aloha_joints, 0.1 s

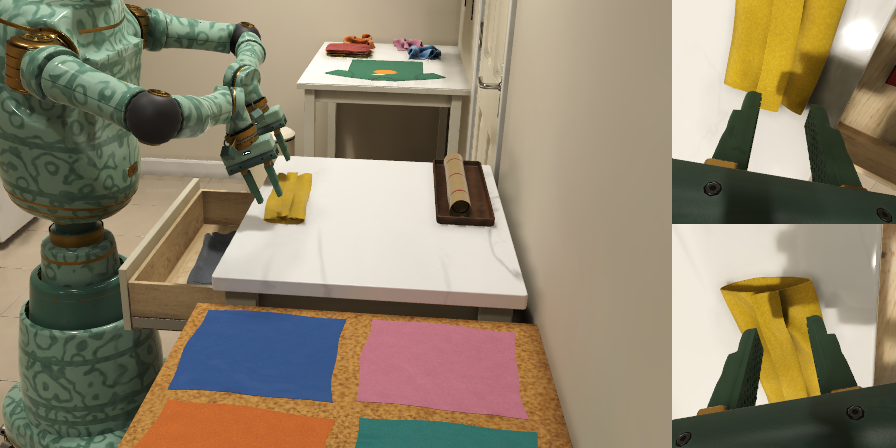R joints 89 32 -97 115 83 -95 22, 491 -99 887, 39 2 -92, -92 -7 -39, 34. L joints 89 40 -98 123 82 -99 32, 468 149 887, 40 4 -92, -91 -5 -40, 34. Torso joints 297. Base. Camera 791 -1621 1461, -9 92 -38, 99 11 2
[1.552, 0.700, -1.719, 2.144, 1.429, -1.730, 0.551, 0.31, 1.549, 0.562, -1.690, 2.000, 1.440, -1.661, 0.386, 0.31, 0.297, 0.000, 0.000, 0.000]

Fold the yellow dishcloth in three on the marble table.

[1.569, 0.678, -1.705, 2.096, 1.529, -1.722, 0.505, 0.31, 1.562, 0.540, -1.680, 1.955, 1.530, -1.662, 0.349, 0.31, 0.296, 0.000, 0.000, 0.000]
